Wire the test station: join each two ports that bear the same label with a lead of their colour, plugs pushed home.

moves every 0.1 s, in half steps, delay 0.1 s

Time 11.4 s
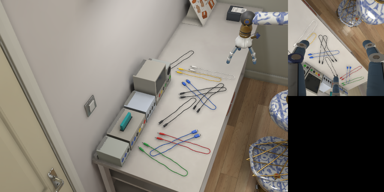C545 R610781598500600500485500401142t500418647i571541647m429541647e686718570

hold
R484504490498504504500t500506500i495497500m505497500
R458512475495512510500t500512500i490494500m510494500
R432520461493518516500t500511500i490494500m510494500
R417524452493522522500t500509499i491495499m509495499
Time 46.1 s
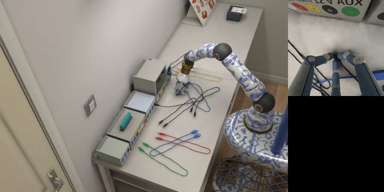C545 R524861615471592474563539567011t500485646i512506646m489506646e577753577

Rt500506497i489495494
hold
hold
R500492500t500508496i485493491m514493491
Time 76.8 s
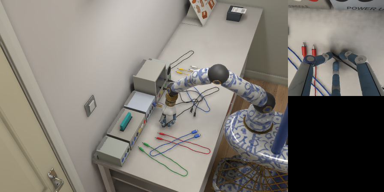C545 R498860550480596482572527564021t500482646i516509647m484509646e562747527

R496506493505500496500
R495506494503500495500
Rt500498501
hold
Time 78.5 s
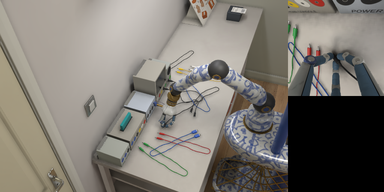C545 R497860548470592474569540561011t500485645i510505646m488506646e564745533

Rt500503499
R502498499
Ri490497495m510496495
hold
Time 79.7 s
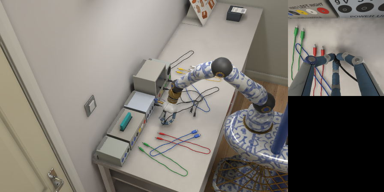C545 R497854549465590475570543556008t500487644i510504645m489506645e568740533

R503476513500530521500i482495489
R501480517501530520500
R501484520504530520500
R503488521506530519500t500507497i481495489m519493489
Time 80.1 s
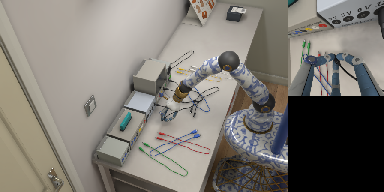C545 R497848552447583485574555540008t500487644i510504645m489505645e576734536

R504492523506530519500
R504498526506530519500
R501500528508532519500i481496489e481512435
R498500528510532518500m519493488e472522418
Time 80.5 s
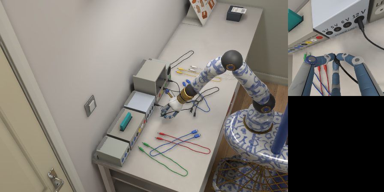C545 R497847558434575501573564526008t500487644i509505645m489506645e578732532

R495500525511532519500e467532409
R494504526513532518500e465544404
R491508526514532517500e464558396
R487510522516532515500t500506497i480495489e466572389
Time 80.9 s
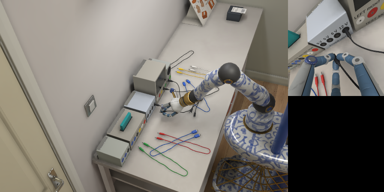C545 R497847564428565523569571515008t500487644i509505645m489506645e572739515

R486512520516532515500e470588384
R482514516519530516500m520494488e475604382
R479518513517530514500e485616384
R478520508513522510500i480496488e492610410
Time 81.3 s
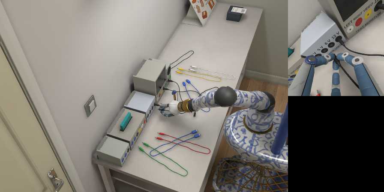C545 R494849570429554546564577508008t500487644i509505645m489506645e565756492

R478520505509514508500e495590439
R487514503e497554469
Rt500505497
hold
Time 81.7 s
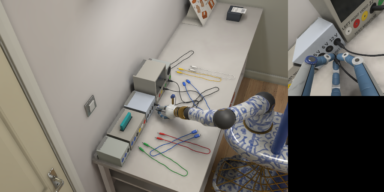C545 R490853572433546558560580506008t500487644i509505645m489506645e563773479

Rt500505498
R497500500500502500500
R491498505500506500500
R485496507500510497500
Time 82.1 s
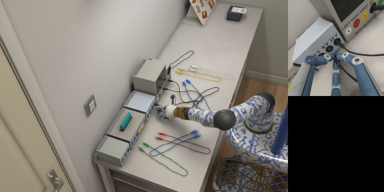C545 R490853572433546558560580506008t500487644i509505645m489506645e564774479

R482496507500510497500
R485498505499508498500t500504498
R488498505
R491498505i479497488
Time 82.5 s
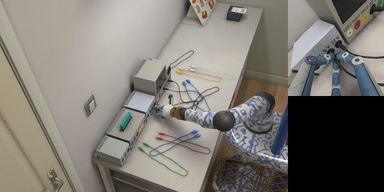C545 R487852573438547562561579502008t500487644i509505645m489506645e563775479

R491500505
R493500504
R494500502i480496488
hold
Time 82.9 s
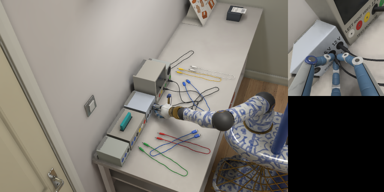C545 R485852574438547563562579501008t500488644i509506645m489507645e562776480

Rt500503499m521494488
hold
Rt500506497i476493484m526490482
R493500504500496500500t500510495i471490479m530487477
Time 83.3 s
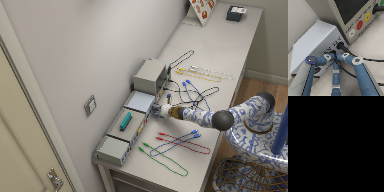C545 R485852574438548562562579501008t500488644i509506645m489507645e562776480

R488500508500492500500i470490478m531487476
R487500509t500510495
R485500507i471490478m528488479
R485502507i471490479
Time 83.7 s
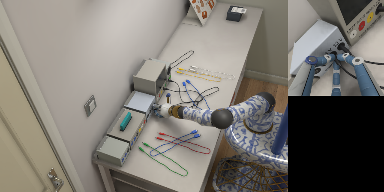C545 R484852575436548560562579503007t500489643i509507645m490508645e561775482

R491502505t500508496
hold
hold
R495500504t500504498i484494491m516493491
R497500503t500501500i499500500m501500500
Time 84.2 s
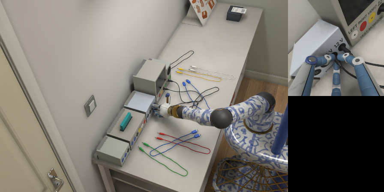C545 R483852575436548560562579503007t500489643i509507645m490508645e560775482

R498500501t500499500i501500500m499500500
R498500501498500501500t500498500i501501500m499500500
R503500500490498501500t500497500i501501499m499500499
R508498501482498500500t500497500m499501499
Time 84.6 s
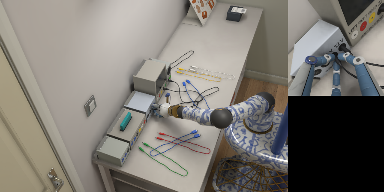C545 R483852575436548560561579503011t500488643i511508646m488509646e560774483

R519486497473498499500
R528474489469498500500t500500499i501502500m499501500
R529466488466498500500t500501500i501502500
R528464489467496499500t500500501i503502500
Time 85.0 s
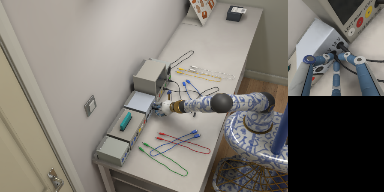C545 R487850574435557550561579490015t500486643i512508645m486510645e562758495

R528462489467496499500t500497502i504501501m498500501
R525464489467496499500t500495502i504501501m497500501
R516476494t500495502i503500501m497500501
hold
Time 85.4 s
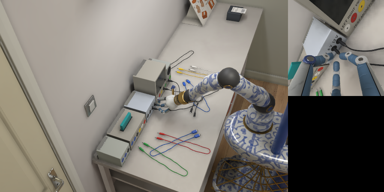C545 R493843571434567534561574473019t500483645i515510646m485510646e573738514

R500498497497500500500
hold
hold
R512486487500500497500t500501501i499500501m501499501
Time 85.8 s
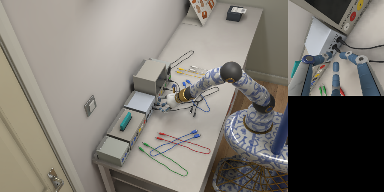C545 R493841571434568532561573471023t500480646i517510646m483510646e575736517

R525474471498498494500t500504499i494497498m505497498
R527478448493496485500t500501500i499499500m501500500
R518490429489496475500i501500500
R512498419488494471500m498501501
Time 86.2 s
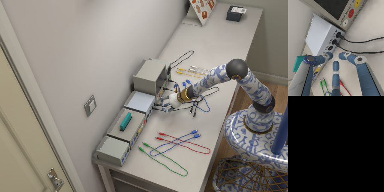C545 R498838564437572529566569470017t500483646i514508646m486508645e581731517

R510506416488494471500
R505512417487494469500
R505520417487492469500
R505526422485492470500
